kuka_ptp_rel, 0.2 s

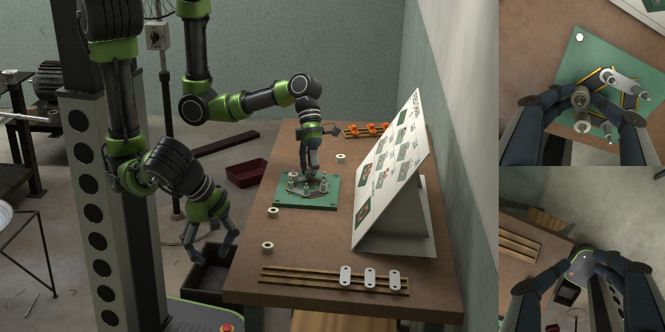R joints 43 -6 128 43 -110 116, 360 -386 97, 0 0 -100, -77 -64 0, 33, tips 0 -26 145, 12 24 146, -12 24 146. L joints -2 -9 121 33 -88 128, 428 146 41, 0 0 -100, 50 -87 0, 19, tips 0 18 146, 12 -18 146, -12 -18 146. Torso joints 656. Base. Camera 825 -1350 820, -32 84 -44, 94 35 -3

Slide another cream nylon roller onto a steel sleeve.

R: GRIP(32.3)
L: PTP_REL {A1 0.06, A2 0.04, A3 0.10, A4 0.02, A5 -0.15, A6 0.03}
L: GRIP(21.0)
L: SET_thumb({thumb_x 0.0, thumb_y 6.4, thumb_z 0.3})
L: SET_index({index_x 0.0, index_y -5.9, index_z 1.0})
L: SET_middle({middle_x 0.0, middle_y -5.9, middle_z 1.0})
